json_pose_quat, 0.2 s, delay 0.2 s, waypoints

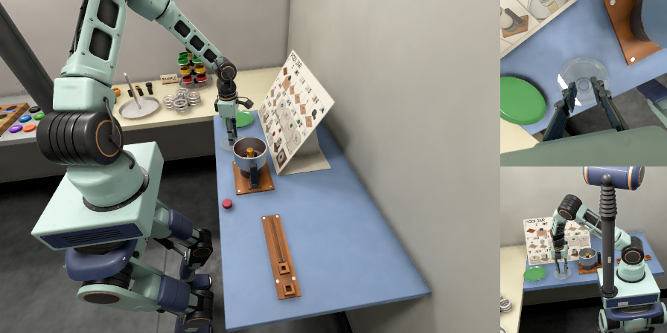R 326 367 841, 0 0 -100, -25 -97 0, 35. Base. Camera 320 -415 1435, 6 71 -70, 99 -14 -5
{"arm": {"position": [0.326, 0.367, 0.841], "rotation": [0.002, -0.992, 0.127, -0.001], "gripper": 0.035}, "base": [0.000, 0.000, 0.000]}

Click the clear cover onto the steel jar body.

{"arm": {"position": [0.325, 0.357, 0.911], "gripper": 0.030}, "base": [0.001, -0.001, 0.000]}
